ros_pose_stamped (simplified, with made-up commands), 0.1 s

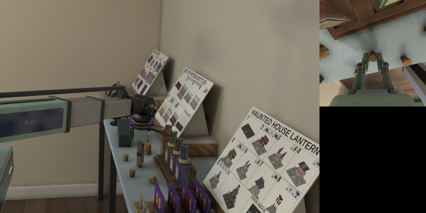R 590 467 831, 0 0 -100, -26 -97 0, 21. Base. Camera 315 -989 1429, 22 94 -25, 98 -21 5
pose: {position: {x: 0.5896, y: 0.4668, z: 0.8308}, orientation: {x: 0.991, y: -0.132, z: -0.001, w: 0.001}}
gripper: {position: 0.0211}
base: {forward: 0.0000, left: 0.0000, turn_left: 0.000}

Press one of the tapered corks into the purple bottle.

pose: {position: {x: 0.5925, y: 0.4638, z: 0.8488}, orientation: {x: 0.990, y: -0.140, z: -0.001, w: 0.001}}
gripper: {position: 0.0098}
base: {forward: 0.0000, left: 0.0003, turn_left: 0.000}
